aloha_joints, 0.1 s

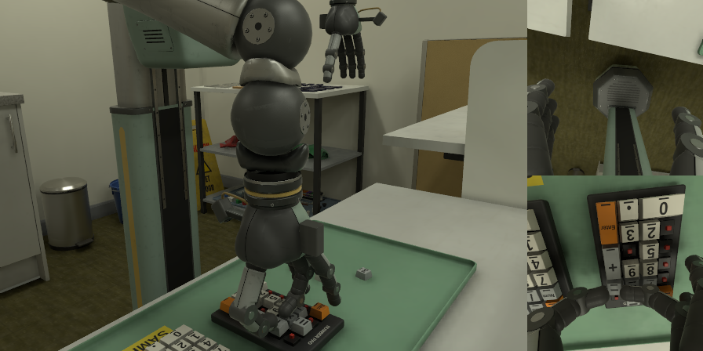R joints 84 52 -109 58 -66 11 17, 579 -508 33, 1 2 -100, 15 99 3, 10, tips 0 -15 129, 23 82 143, 0 12 131, -23 82 143. L joints 127 27 -110 128 -68 24 -81, 399 96 276, 0 0 -100, 0 -100 0, 126, tips 0 76 145, 23 -74 147, 0 -74 147, -23 -74 147. Torso joints 705. Base. Camera 799 -882 327, -51 81 -27, 85 53 -2
[2.212, 0.479, -1.925, 2.229, -1.190, 0.419, -1.412, 1.00, 0.000, 0.076, 0.145, 0.023, -0.074, 0.147, 0.000, -0.074, 0.147, -0.023, -0.074, 0.147, 1.471, 0.905, -1.910, 1.012, -1.159, 0.184, 0.300, 0.08, 0.000, -0.015, 0.129, 0.023, 0.082, 0.143, 0.000, 0.012, 0.131, -0.023, 0.082, 0.143, 0.705, 0.000, 0.000, 0.000]

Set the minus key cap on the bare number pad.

[2.212, 0.479, -1.925, 2.228, -1.190, 0.419, -1.412, 1.00, 0.000, 0.076, 0.145, 0.023, -0.074, 0.147, 0.000, -0.074, 0.147, -0.023, -0.074, 0.147, 1.476, 0.905, -1.909, 0.998, -1.168, 0.210, 0.278, 0.10, 0.000, -0.017, 0.129, 0.023, 0.082, 0.143, 0.000, 0.014, 0.131, -0.023, 0.082, 0.143, 0.705, 0.000, 0.000, 0.000]
